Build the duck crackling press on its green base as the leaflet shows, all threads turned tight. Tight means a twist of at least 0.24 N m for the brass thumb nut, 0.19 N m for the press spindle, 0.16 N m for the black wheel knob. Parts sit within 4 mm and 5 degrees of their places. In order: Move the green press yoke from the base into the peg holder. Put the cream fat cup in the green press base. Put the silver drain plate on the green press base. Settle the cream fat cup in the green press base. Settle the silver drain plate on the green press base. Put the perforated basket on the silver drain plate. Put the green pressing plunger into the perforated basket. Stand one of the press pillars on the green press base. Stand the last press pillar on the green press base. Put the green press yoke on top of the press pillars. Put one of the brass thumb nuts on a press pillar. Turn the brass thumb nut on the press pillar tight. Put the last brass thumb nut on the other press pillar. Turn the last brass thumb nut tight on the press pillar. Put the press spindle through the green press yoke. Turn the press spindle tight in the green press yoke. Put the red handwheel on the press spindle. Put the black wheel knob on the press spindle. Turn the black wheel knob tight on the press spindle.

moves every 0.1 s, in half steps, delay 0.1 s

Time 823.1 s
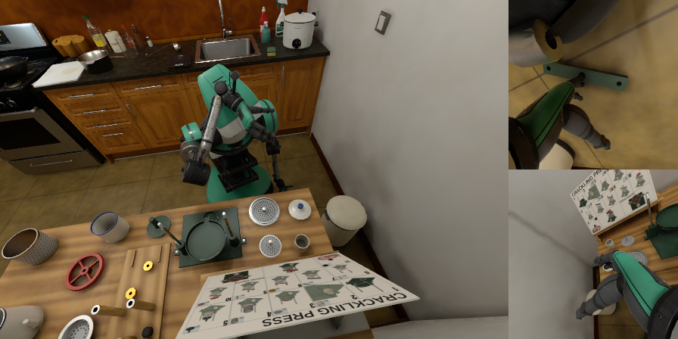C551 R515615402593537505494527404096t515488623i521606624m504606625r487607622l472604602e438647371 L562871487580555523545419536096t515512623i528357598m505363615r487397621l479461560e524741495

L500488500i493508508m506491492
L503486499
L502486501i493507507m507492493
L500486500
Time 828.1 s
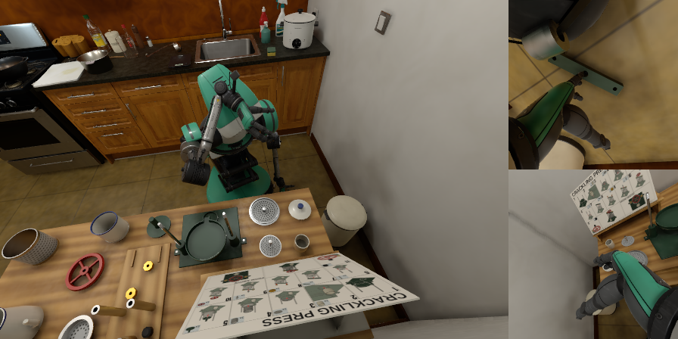C551 R515615402593537505494527404096t515488623i521606624m504606625r487607622l472604602e438647371 L563865484583553515548417529096t515512623i527353593m504356611r487397621l479461560e526739506

L505506504
L502508501i500499499
L502508501
L500508500
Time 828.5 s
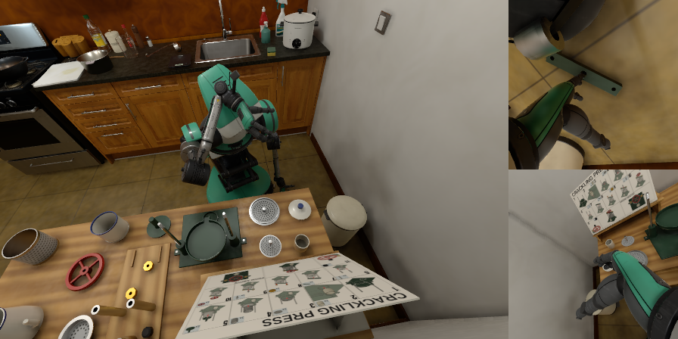C551 R515615402593537505494527404096t515488623i521606624m504606625r487607622l472604602e438647371 L564866485583553515548417529096t515512623i527355595m504356611r487397621l479461560e526739504

L500508500
L501508498
L501508498
L500510500i500498497
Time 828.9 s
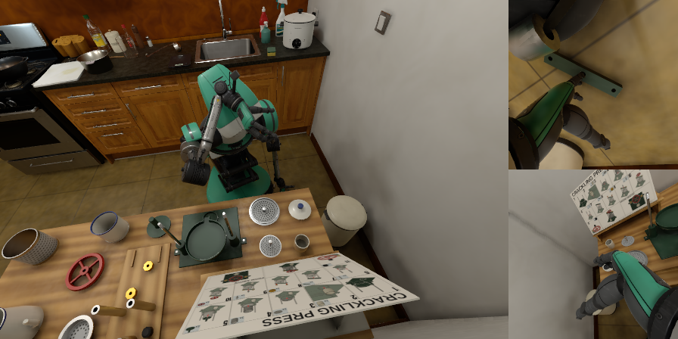C551 R515615402593537505494527404096t515488623i521606624m504606625r487607622l472604602e438647371 L564868485583553515548417529096t515512623i527354594m504356611r487397621l479461560e525740500

L500508500i500497496
hold
hold
Li499497496
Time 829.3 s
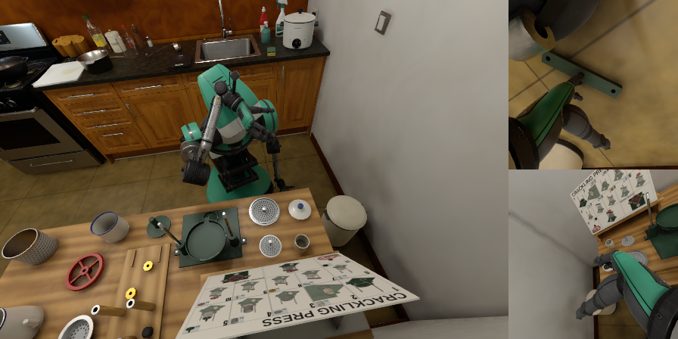C551 R515615402593537505494527404096t515488623i521606624m504606625r487607622l472604602e438647371 L564869485583553515548417529096t515512623i527353593m504356611r487397621l479461560e525741497

L498500499
Li499497496
hold
hold
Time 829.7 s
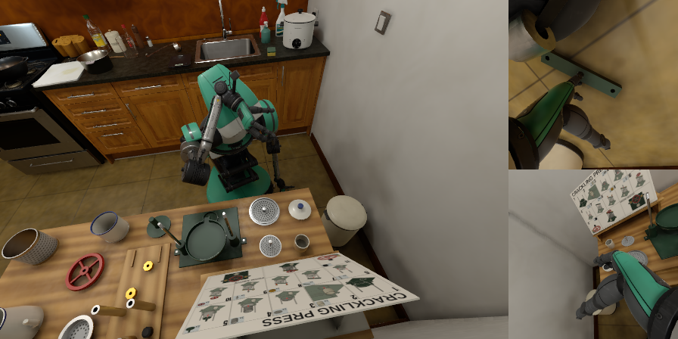C551 R515615402593537505494527404096t515488623i521606624m504606625r487607622l472604602e438647371 L564869485583553515548417529096t515512623i527352591m504356611r487397621l479461560e525741496

Li498507509m501500499
Li497507509
Lm500499499
hold
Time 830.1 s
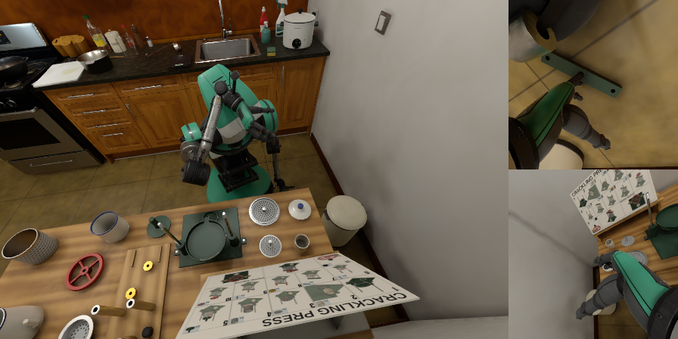C551 R515615402593537505494527404096t515488623i521606624m504606625r487607622l472604602e438647371 L564870484583554515548417529096t515512623i526356596m504357611r487397621l479461560e525741496

Lm501499500
Lm501499500
Lm502499499
Lm503499499
hold
Lm504499499
Lm504499499
hold
Li498508508
Li498507508
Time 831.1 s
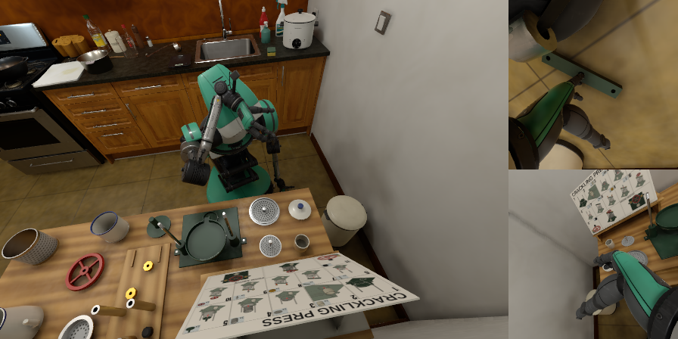C551 R515615402593537505494527404096t515488623i521606624m504606625r487607622l472604602e438647371 L564870484583554515548418530096t515512623i526356597m505356611r487397621l479461560e525741497

hold
Lm502497497
Lm502496496
Lm501494495
Lm501493494
Lm501493493
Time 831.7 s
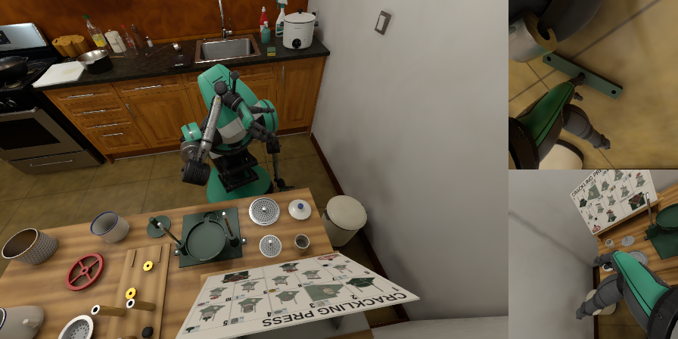C551 R515615402593537505494527404096t515488623i521606624m504606625r487607622l472604602e438647371 L564870485583554515549418530096t515512623i526358599m504357611r487397621l479461560e525741497

Lm502495495
Lm504497496
Lm505499498
Lm507500500
Lm508501501
Lm508504504
Lm507504504
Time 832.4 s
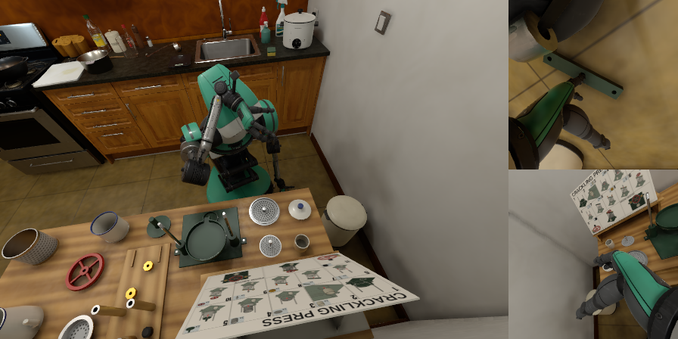C551 R515615402593537505494527404096t515488623i521606624m504606625r487607622l472604602e438647371 L563870484582555515549418530096t515512623i527359600m504356610r487397621l479461560e525741497

L502496501m506503503
L502494501m504499499
Lm501494495
L500494500m499492493
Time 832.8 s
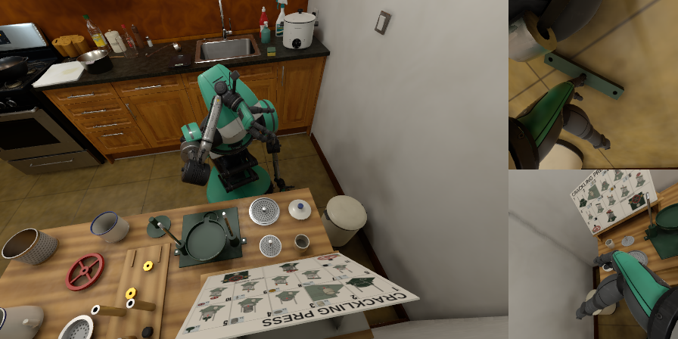C551 R515615402593537505494527404096t515488623i521606624m504606625r487607622l472604602e438647371 L564869485583554515548418530096t515512623i527361602m507361615r487397621l479461560e525741498

L498494499m496492493
L500494500m495495494
L501494498m496496495
L501492498m499499498
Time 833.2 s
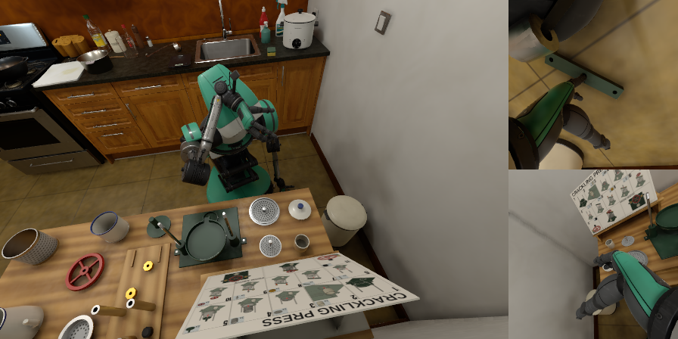C551 R515615402593537505494527404096t515488623i521606624m504606625r487607622l472604602e438647371 L564868485583554515548417529096t515512623i527361602m502354609r487397621l479461560e525740500

L500492500i498503503m502502502
Li499504503m503504504
Li499504503
Li499503503
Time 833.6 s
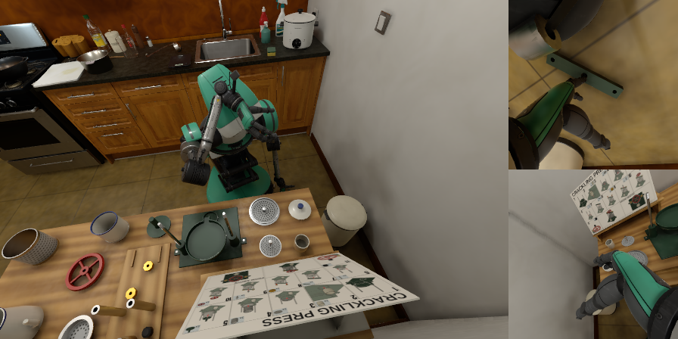C551 R515615402593537505494527404096t515488623i521606624m504606625r487607622l472604602e438647371 L564867485583554515548417529096t515512623i525364606m503354609r487397621l479461560e526740502

Li499504503
Li499505504m501500501
hold
Li499504503
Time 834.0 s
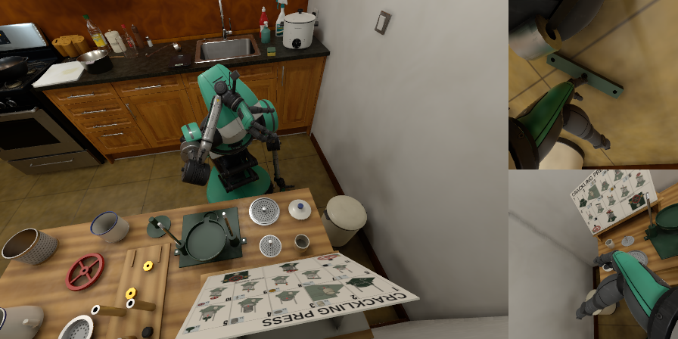C551 R515615402593537505494527404096t515488623i521606624m504606625r487607622l472604602e438647371 L564867485583554515548417529096t515512623i524368609m504356610r487397621l479461560e526740502

Li499505503
L502498501i499505504
L500492500
L500484500
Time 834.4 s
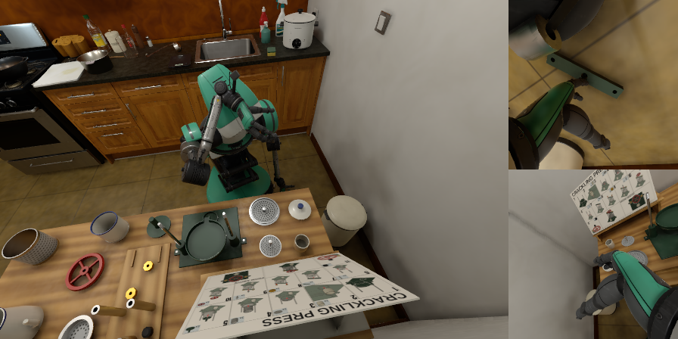C551 R515615402593537505494527404096t515488623i521606624m504606625r487607622l472604602e438647371 L564867485583554515548417529096t515512623i523373612m504356611r487397621l479461560e526740502

L498478505502494501500
L494476508503488503500
L487480514504478506500
L487484518505470509500
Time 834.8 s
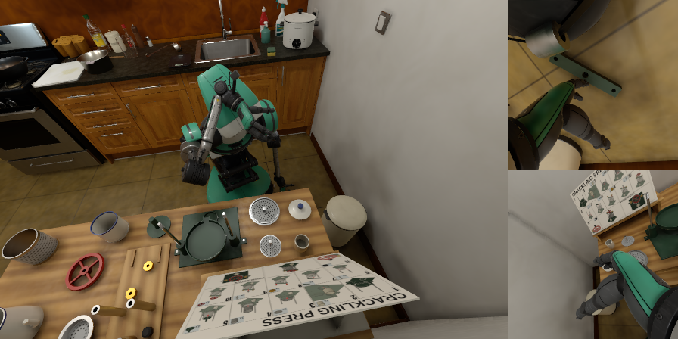C551 R515615402593537505494527404096t515488623i521606624m504606625r487607622l472604602e438647371 L563863485582554519548418531096t515512623i523374613m504356611r487397621l479461560e527738509

L487488520507466510500
L486488522507466510500
L487490518505470509500
L491490516504474506500
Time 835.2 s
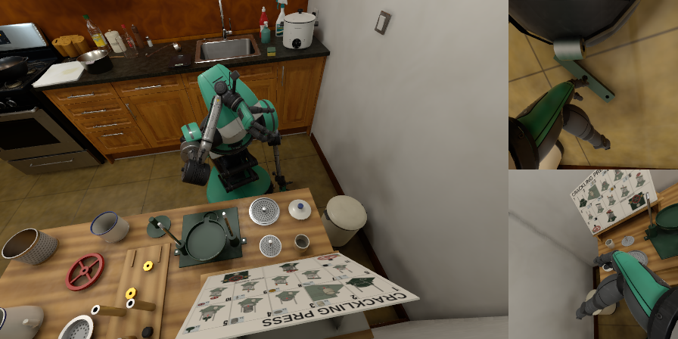C551 R515615402593537505494527404096t515488623i521606624m504606625r487607622l472604602e438647371 L560861490572558539545419538096t515512623i523374613m504356611r487397621l479461560e528736512

L492494512504480506500
L494496508503486503500
hold
L499498502
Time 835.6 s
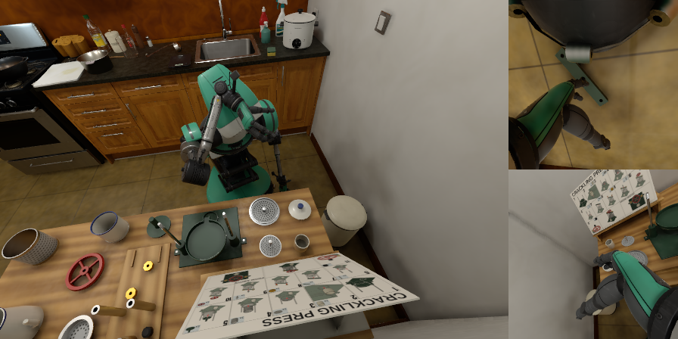C551 R515615402593537505494527404096t515488623i521606624m504606625r487607622l472604602e438647371 L558859493562560550543420542096t515512623i523374613m504356611r487397621l479461560e528736513

hold
hold
Lt499512495i500505503m500497497r500506500
Lt499514494i499505503r499511502
Li500510505m500498498r498511502
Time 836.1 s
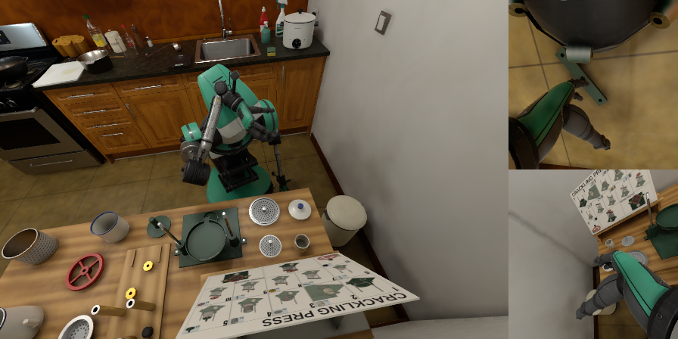C551 R515615402593537505494527404096t515488623i521606624m504606625r487607622l472604602e438647371 L558859494562560551542420543096t515514622i523375614m504355610r487398621l479461560e528736513

Lt500505498i501510505r496511501
Li504511505r497511500
Lt500501500i504511504r499511500
Lt500502499i504511504r501511499
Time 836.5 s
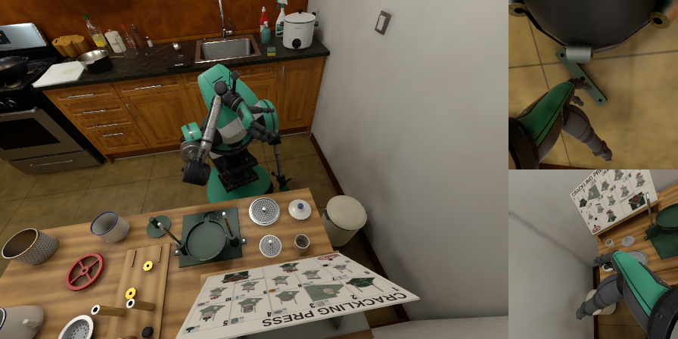C551 R515615402593537505494527404096t515488623i521606624m504606625r487607622l472604602e438647371 L558859494562560551542420543096t514526617i524387620m504353608r484413623l479461560e528736513

Li502511503r501511499
Li501511503r501510498
Li499511502r501510498
Li499511501r502510497
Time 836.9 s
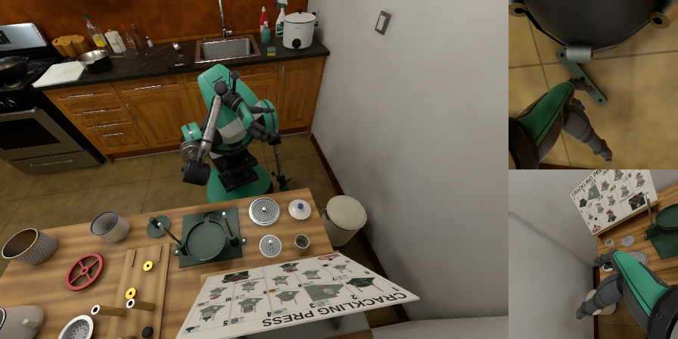C551 R515615402593537505494527404096t515488623i521606624m504606625r487607622l472604602e438647371 L558859494562560551542420543096t514526617i528401625m504353608r485427622l479461560e528736513

Li499511501r502510497
Li499511500r502510497
Li498511500r501509496
Li498511499r501509496
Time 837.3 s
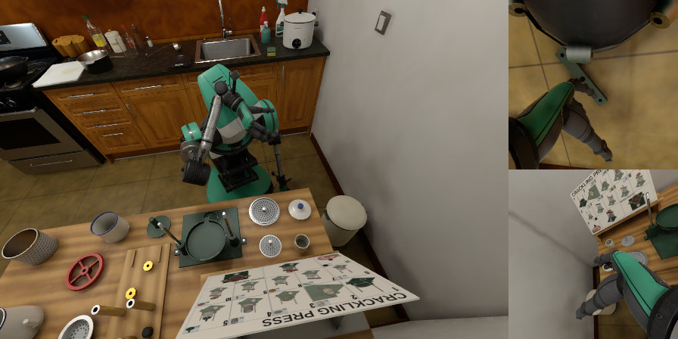C551 R515615402593537505494527404096t515488623i521606624m504606625r487607622l472604602e438647371 L558859494562560551542420543096t514526617i526415626m504353608r487439618l479461560e528736513

Li498511499r501509495
Li499511498r501509495
Li499511498r501508495
Li499510497r501508494
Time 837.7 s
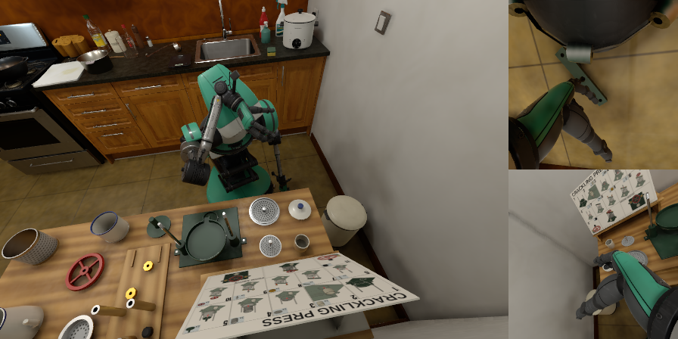C551 R515615402593537505494527404096t515488623i521606624m504606625r487607622l472604602e438647371 L558859494562560551542420543096t514527617i524430625m504353608r488451612l479461560e528736513

Li499510497r501508494
Li498510496r501507494
Li498510496r501507493
Li499509495r501506493
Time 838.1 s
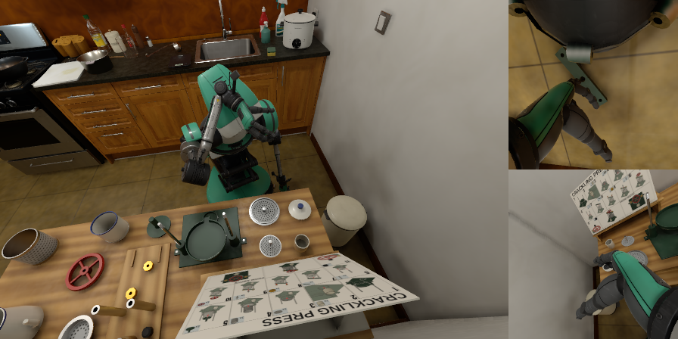C551 R515615402593537505494527404096t515488623i521606624m504606625r487607622l472604602e438647371 L558859494562560551542420543096t514527617i523443621m504353608r490461605l479461560e528736513

Li499509495r501506493
Li499509495r501506493
Li499508494r501505493
Li499508494r501505492
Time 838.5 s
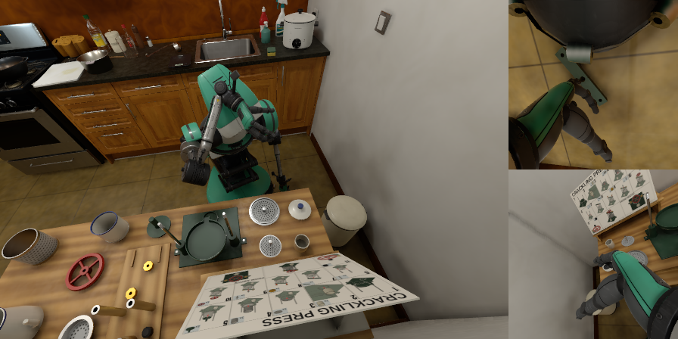C551 R515615402593537505494527404096t515488623i521606624m504606625r487607622l472604602e438647371 L558859494562560551542420543096t514527617i521455615m504353608r491469596l479461560e528736513

Li499508494r501505492
Li499507493r500503493
Li499506494r500502495
Li499504495r500500496
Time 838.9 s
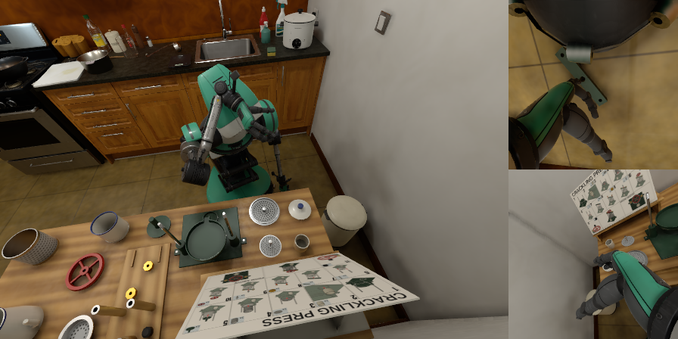C551 R515615402593537505494527404096t515488623i521606624m504606625r487607622l472604602e438647371 L558859494562560551542420543096t514527617i520465607m504353608r492475586l479461560e528736513

Li500503496r500500497
L500502500r500499497
L500508500i500501497r500499497
L498516499i500500497r500499497
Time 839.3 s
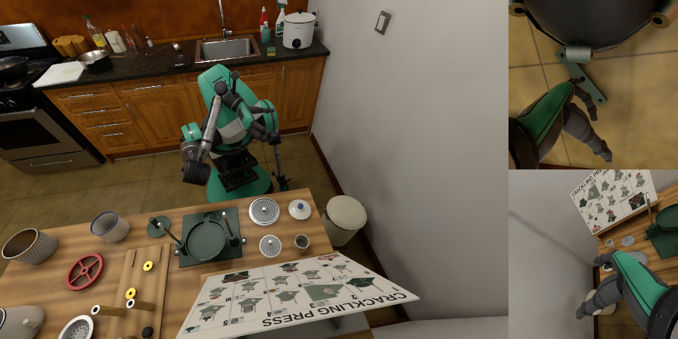C551 R515615402593537505494527404096t515488623i521606624m504606625r487607622l472604602e438647371 L558859494562560551542420543096t514527617i519469601m504353608r492475581l479461560e528736513

L500518500i500500497r500499497
L500518500i500500497r500499497
L500514500i500501497r500499497
L499510497i500501496r500499497
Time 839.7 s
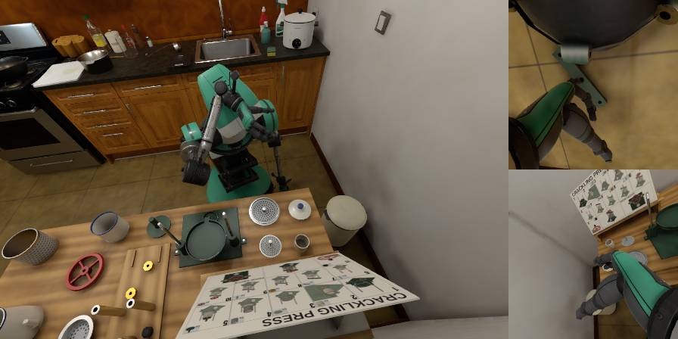C551 R515615402593537505494527404096t515488623i521606624m504606625r487607622l472604602e438647371 L558863494562560551542420542096t514527617i519470597m504353608r492474577l479461560e527738509

L500506500r500499497
Li500500497r500499497
Li500500497r500499497
Li500500497r499499497
